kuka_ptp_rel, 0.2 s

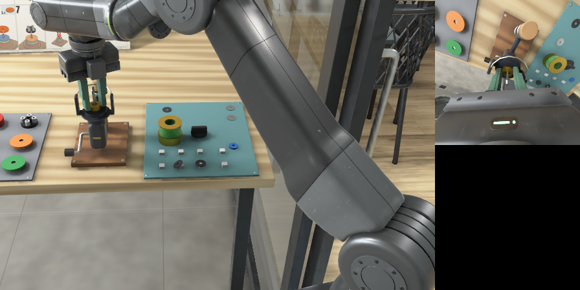R joints -35 59 44 0 77 18, 661 337 137, 0 0 -100, 29 -96 0, 25. Torso joints 502. Base. Camera -300 379 734, 76 -25 -60, -29 -96 4

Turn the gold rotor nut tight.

PTP_REL {A1 -0.04, A2 0.14, A3 -0.07, A4 -0.06, A5 0.04, A6 23.89}
GRIP(19.0)
